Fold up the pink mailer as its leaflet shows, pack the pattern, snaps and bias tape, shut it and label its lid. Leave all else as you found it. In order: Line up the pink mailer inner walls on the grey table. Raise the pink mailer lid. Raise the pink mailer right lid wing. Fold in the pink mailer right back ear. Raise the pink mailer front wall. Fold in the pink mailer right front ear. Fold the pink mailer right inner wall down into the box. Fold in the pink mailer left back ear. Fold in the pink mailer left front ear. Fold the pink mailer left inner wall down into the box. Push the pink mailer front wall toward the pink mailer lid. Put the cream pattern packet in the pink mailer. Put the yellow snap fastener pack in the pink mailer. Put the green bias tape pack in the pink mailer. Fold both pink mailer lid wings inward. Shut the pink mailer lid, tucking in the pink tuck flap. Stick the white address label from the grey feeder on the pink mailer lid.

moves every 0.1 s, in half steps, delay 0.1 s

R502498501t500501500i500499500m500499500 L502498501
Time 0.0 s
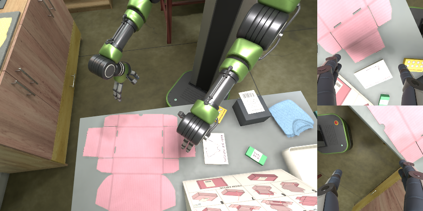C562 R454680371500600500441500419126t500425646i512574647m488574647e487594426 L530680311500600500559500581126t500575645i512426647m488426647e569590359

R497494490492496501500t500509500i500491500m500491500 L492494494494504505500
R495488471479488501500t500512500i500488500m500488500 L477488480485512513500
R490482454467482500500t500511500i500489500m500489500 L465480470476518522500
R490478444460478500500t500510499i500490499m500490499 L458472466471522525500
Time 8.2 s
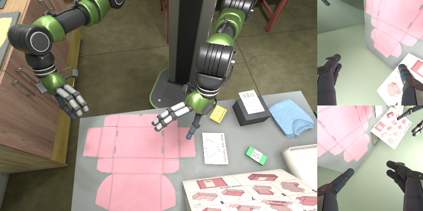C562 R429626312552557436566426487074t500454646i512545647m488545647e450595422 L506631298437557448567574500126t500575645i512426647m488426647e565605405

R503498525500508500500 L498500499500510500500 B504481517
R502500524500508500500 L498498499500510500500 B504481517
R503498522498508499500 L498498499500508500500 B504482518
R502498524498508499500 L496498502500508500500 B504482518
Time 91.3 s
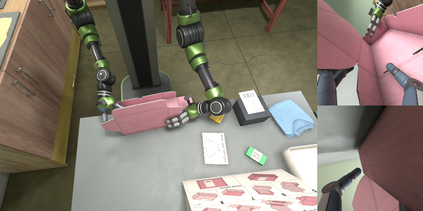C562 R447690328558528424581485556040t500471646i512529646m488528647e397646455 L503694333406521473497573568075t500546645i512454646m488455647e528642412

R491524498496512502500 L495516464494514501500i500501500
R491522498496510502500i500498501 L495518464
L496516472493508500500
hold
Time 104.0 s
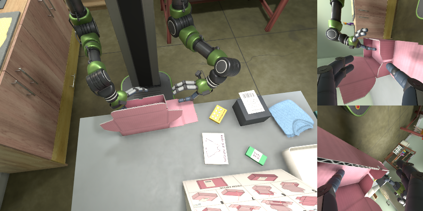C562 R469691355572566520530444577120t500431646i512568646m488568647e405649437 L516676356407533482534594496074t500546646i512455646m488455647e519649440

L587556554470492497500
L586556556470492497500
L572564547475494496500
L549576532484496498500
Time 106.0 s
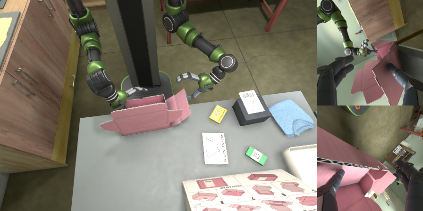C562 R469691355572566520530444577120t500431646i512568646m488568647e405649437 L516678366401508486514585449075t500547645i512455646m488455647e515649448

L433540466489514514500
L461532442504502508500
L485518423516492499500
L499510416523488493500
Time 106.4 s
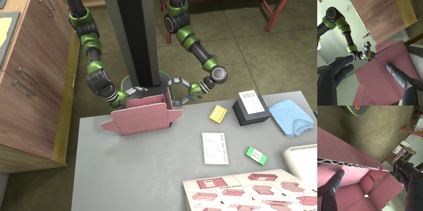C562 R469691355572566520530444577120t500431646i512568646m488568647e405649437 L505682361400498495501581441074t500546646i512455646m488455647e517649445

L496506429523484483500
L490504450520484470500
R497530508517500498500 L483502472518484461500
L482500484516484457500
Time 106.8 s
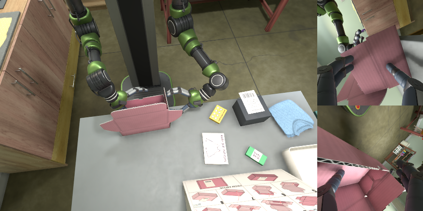C562 R469691354572566520530444577120t500431646i512568646m488568647e405649437 L505684350401506488511587452075t500546646i512455646m488455647e519649440

L481500488514484455500
L478500489514484455500
L478502489514484455500
L477502487514484455500i500500501
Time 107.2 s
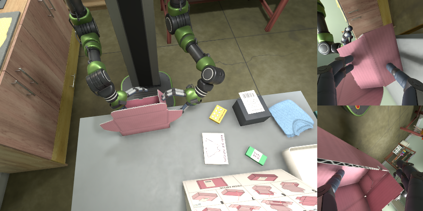C562 R469691355572566520530444577120t500431645i512568646m488568647e405649437 L502684348407531481536585461075t500547646i512454646m488454647e517649445

L478502486514482455500
L478502486515482454500i500501501
L481504483512482454500
L486508479511480456500
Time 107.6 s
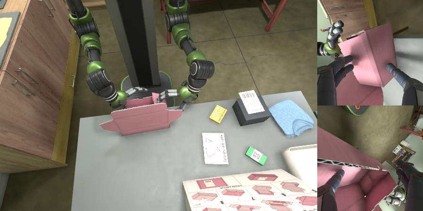C562 R469691355572566520530444577120t500431645i512568646m488568647e405649437 L500685346419554477559576472076t500547646i512453647m488454647e516649447

L491510473508478456500i500502500
L497512468506476456500i500503500
L501514466504476455500
L502516464503476457500
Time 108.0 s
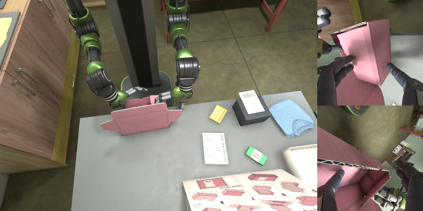C562 R469691355572566520530444577120t500431645i512568646m488568647e405649437 L498686343438573472578560484076t500547646i512453647m488454647e516649446

L502512471502480464500i500503500
L500508480i500504500
hold
hold
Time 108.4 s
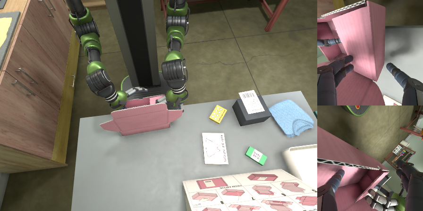C562 R469691355572566520530444577120t500431646i512568646m488568647e405649437 L499688338458584467590543494075t500547646i512454647m488455647e515649442

hold
hold
L501502498t500491500i500510500m500509500
L501500498t500489500i500512500m500511500
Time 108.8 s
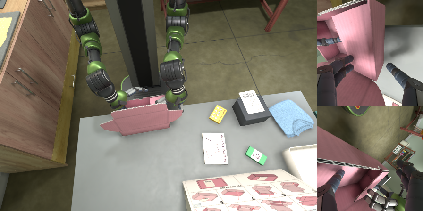C562 R469691355572566520530444577120t500431645i512568646m488568647e405649437 L499689338459585467591542495075t500547646i512454647m488455647e515649441

L503500500501500498500t500489500i500512500m500512500
L503498500t500488500i500512500m500512500
L503498500t500488500i500499500m500512500
L503498500i500501500m500508500
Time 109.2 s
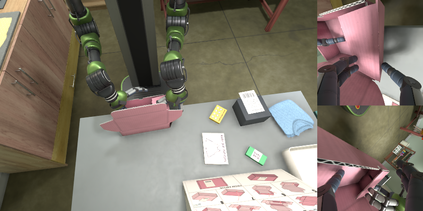C562 R469691355572566520530444577120t500431645i512568646m488568647e405649437 L500688338459585467591541495050t500533646i512464647m488468647e515649441

L503500500t500496498i500504499m500502499
L503500500
L502498501501500498500t500495498i500512499m500503499
L502498501i500510499
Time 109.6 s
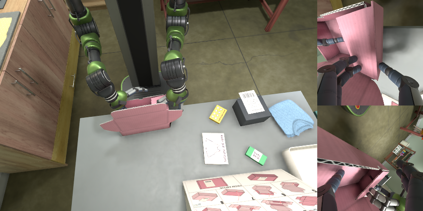C562 R469691355572566520530444577120t500431645i512568646m488568647e405649437 L500688339459585467591541495043t500528645i512464646m488473646e515649442

L503498500
L503500500
L503500500
L502500501501498498500t500497500i500505500m500502500
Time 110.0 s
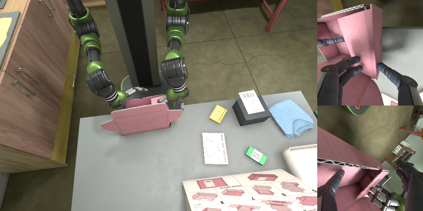C562 R469691355572566520530444577120t500431646i512568646m488568647e405649437 L501687339460586467591541495035t500525644i512470646m488476646e515649442

L500502500504496495500
L498506499506492492500t500497500i500505500
L496512499510492487500t500496499i500505499m500502499
L493518500511490483500i500506499
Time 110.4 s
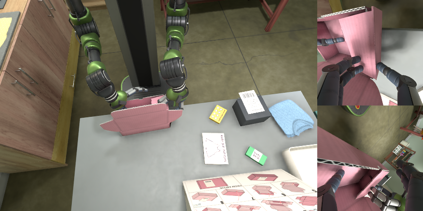C562 R469691355572566520530444577120t500431645i512568646m488568647e405649437 L501687340463587468592539498032t500523645i512471647m488478646e515649441

L490522500511490478500m500502500
L487526500509490474500t500498500
L487530500502488471500
L489532502495486471500
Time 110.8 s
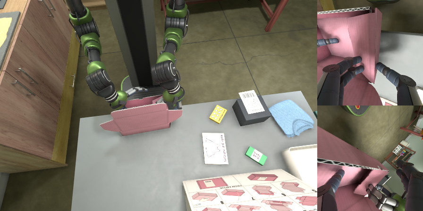C562 R469691355572566520530444577120t500431646i512568646m488568647e405649437 L500690340475592471596528505027t500521644i512474646m488480646e514649438

L492532501489486472500t500497500i500504500m500502500
L494532501491488476500
L497532498492494481500
L495530496494496488500t500495499i500503500m500503500
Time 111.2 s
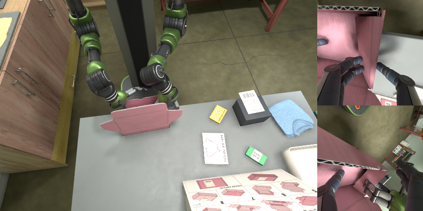C562 R469691355572566520530444577120t500431645i512568646m488568647e405649437 L499694341491593465598514512026t500521645i512476646m488480646e513649439

L496524495i500504499m500504499
L498516496t500493498m500505499
Lt500492498i500504500
Li500504500m500505499
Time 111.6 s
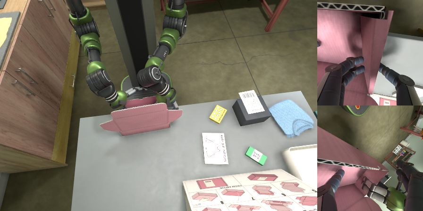C562 R469691355572566520530444577120t500431645i512568646m488568647e405649437 L499697340495593463599510513022t500520644i512478645m488482645e513649439

Lt500491498i500504500m500505499
Lt500494499i500501500m500503500
Lt500497499i500499500m500501500
Lt500496499
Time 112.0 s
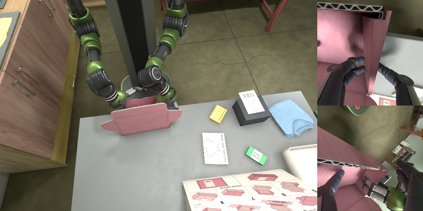C562 R469691355572566520530444577120t500431645i512568646m488568647e405649437 L500697340495593463599510513020t500519644i512480646m488483646e513649439

Lt500488495i500505498m500507497
L495506496503500500500t500487495i500507498
Lt500486495i500508498m500509497
L495506496t500486495
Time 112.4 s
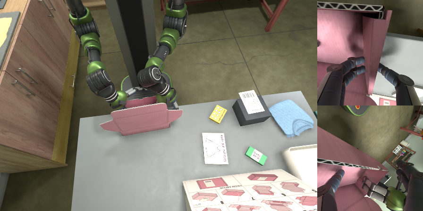C562 R469691355572566520530444577120t500431645i512568646m488568647e405649437 L500697340496593463599510513019t500518644i512481645m488484645e513649439

L495506496502502501500t500485494i500507498m500509497
Lt500484494i500508498m500510497
L497508498t500483494
L497508498502500501500t500482493i500509497m500511496
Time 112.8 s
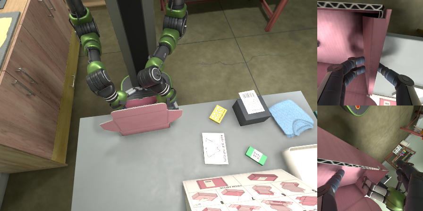C562 R469691355572566520530444577120t500431645i512568646m488568647e405649437 L500697340495593464599510512018t500518644i512481645m488484645e513649439

L498504496500502503500
L500500497498502506500t500481492i500511496m500513495
L501496498496504509500
L501492498493504510500t500480491i500512496m500514495
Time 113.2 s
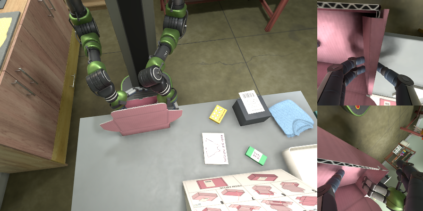C562 R469691355572566520530444577120t500431645i512568646m488568647e405649437 L500697340494593463599512512017t500517644i512481645m488484645e513649439

L503490500493504510500
L503486500491504508500t500479490i500514495m500516494
L506486499489506512500t500479490i500515495m500517493
L506488499483508512500t500478489i500516494m500518492
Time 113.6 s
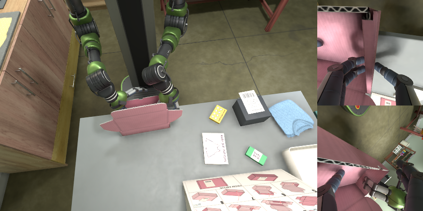C562 R469691354572566520530443577119t500431646i512568646m488568647e405649437 L500696341488591460598517509016t500516643i512481645m488484646e514649443

Rt500480491 L507490500482508514500
L509490502479508514500
L509490502476510515500t500479490i500517493m500519492
L509492502473512515500
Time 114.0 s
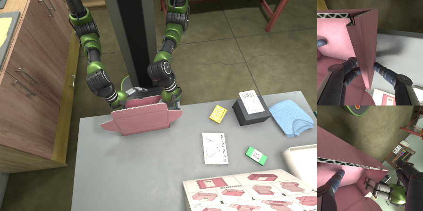C562 R469691354572566521530443577119t500432645i512568646m488568647e405649437 L501696341479586453597525503013t500513642i512481646m488485646e516649449

Rt500479491 L506494502469514517500i500518493m500520491
L506496502468516519500
L506496502467516517500
L503498502467516517500
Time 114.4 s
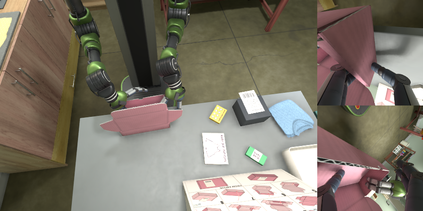C562 R469691354572566521530443577119t500431645i512568646m488568647e405649437 L502696341468575442594533491004t500510642i512488644m488489645e518648458

Rt500479491 L503496502t500483492i500512496m500517492
L502496501486506509500
hold
Li500513495m500519491
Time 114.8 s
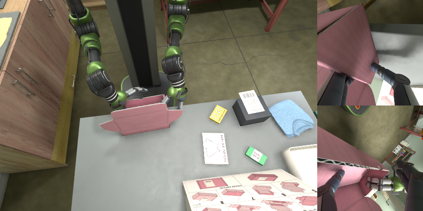C562 R469691354572566521530443577120t500431645i512568646m488568647e405649437 L502696341460566436591537482005t500509642i512487645m488488646e518647465

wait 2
L500502500493502500500
Rt500478491 L500508497490502500500
L498514499487502497500
L498520499486502499500t500484493m500519489
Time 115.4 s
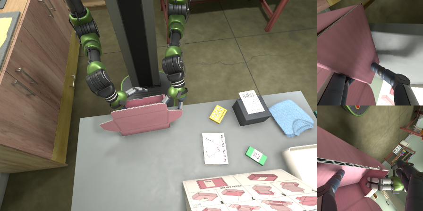C562 R469691354572566521530443577120t500431645i512568646m488568647e405649437 L502696341460564434591537481005t500509642i512487645m488488646e518647466

L498526499486502499500
L497530498486502499500
Rt500481490 L497530498t500483491i500515494m500516491
L497530498488504499500
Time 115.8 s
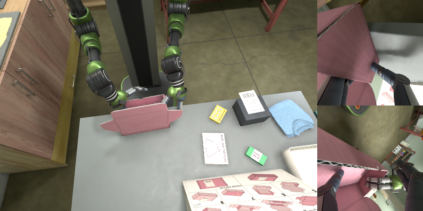C562 R469691355572566520529444577122t500429646i512568646m488568647e405649437 L502696341462561431592535481005t500509641i512486644m488488646e518647467

hold
Rt500482492 L498528499
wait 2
L498522499493504500500t500492497i500507498m500509496
L500516497494504501500t500501500i500501500m500501500
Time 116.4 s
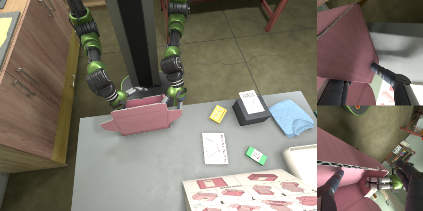C562 R469691355572566520529444577121t500430645i512568646m488568647e405649437 L502696341462561430592535481004t500509641i512486644m488488646e519647467

L498510496497502500500t500501500i500499500m500498500
Rt500482492 L498502496497502500500t500503500i500498500m500497500
L500490497503502500500t500503501i500497500m500496500
R498526506t500482493 L501472498506504502500t500510502i500491501m500488500
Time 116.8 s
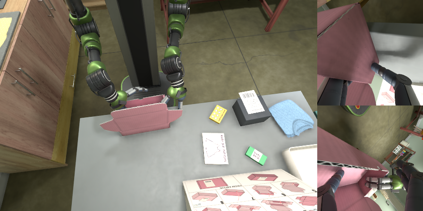C562 R469691355572566520530444577120t500430645i512568646m488568647e405649437 L502696341462562431592535481009t500511641i512484644m488486646e518647467

R499514504508500499500 L503448500509504502500t500524504i500478502m500480500
R500494503501500498500 L502428501509504502500t500532504i500473502m500474500
R498466499500500500500 L504414505510502500500t500533503i500470502m500472500
R496434492 L508412509514498495500t500527501i500474501m500473500
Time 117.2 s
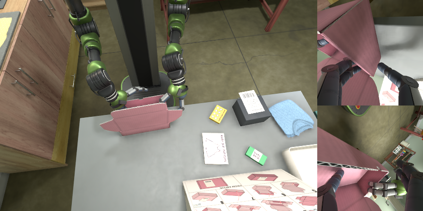C562 R469691355572566520529445578123t500428645i512568646m488568647e404649438 L502689341460564434591537481047t500531645i512467646m488469647e518647466

R487400480504500501500t500502500 L514432518521494489500t500517500i500484500
R478386473504498505500t500514505 L522458527531492483500
R467406475496500515500t500516506 L526482532536490480500
R461442485489504527500 L529492535539490479500
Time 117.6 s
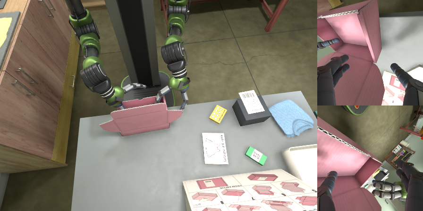C562 R467678352572567520530444577126t500419641i512568646m488568647e406649435 L504678343465572441593534487098t500558646i512443647m488443647e518648463

R460480497482508537500 L526498535539488479500
R461502505478510541500 L528498536540488480500
R461516508476510542500 L528498536541488479500
R462522511476512542500 L529498535541488479500
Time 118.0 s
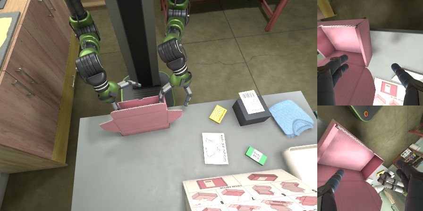C562 R461671350559579512541457580121t500430645i512568646m488568647e406649433 L509677349477587456597525499099t500558646i512442647m488442647e517649455

R463524509476512542500 L527498533540488478500
R463524509476512542500 L527500533540488478500
R464522508476512542500 L527498533534494478500
R466526509477510540500 L527500533527500481500
